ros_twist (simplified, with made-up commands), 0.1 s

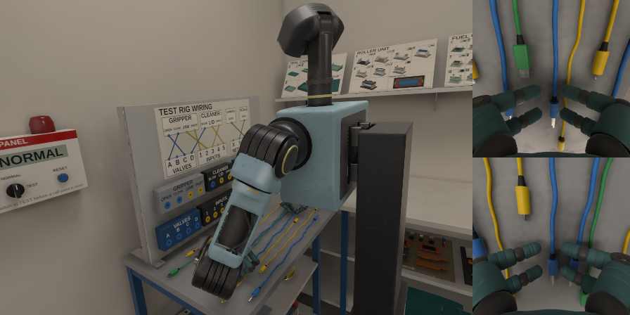R 336 -438 7, -1 0 -100, 100 7 -1, 24, tips 19 -20 110, 19 20 109, -19 20 109, -19 -20 109. L 308 67 8, -1 0 -100, -100 -7 1, 24, tips 19 20 109, 19 -20 109, -19 -20 109, -19 20 109. Base. Camera -187 670 602, 60 -77 -23, -80 -60 -8

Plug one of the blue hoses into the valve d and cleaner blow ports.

right_twist: {linear: {x: 0.000, y: 0.000, z: 0.000}, angular: {x: 0.00, y: 0.00, z: 0.00}}
right_gripper: {position: 0.024}
right_thumb: {thumb_x: 0.000, thumb_y: 0.000, thumb_z: 0.000}
right_index: {index_x: 0.000, index_y: 0.000, index_z: 0.000}
right_middle: {middle_x: 0.000, middle_y: 0.000, middle_z: 0.000}
right_ring: {ring_x: 0.000, ring_y: 0.000, ring_z: 0.000}
left_twist: {linear: {x: 0.000, y: 0.000, z: 0.000}, angular: {x: 0.00, y: 0.00, z: 0.00}}
left_gripper: {position: 0.024}
left_thumb: {thumb_x: 0.000, thumb_y: 0.000, thumb_z: 0.000}
left_index: {index_x: 0.000, index_y: 0.000, index_z: 0.000}
left_middle: {middle_x: 0.000, middle_y: 0.000, middle_z: 0.000}
left_ring: {ring_x: 0.000, ring_y: 0.000, ring_z: 0.000}
cmd_vel: {linear: {x: 0.000, y: 0.000}, angular: {z: 0.00}}
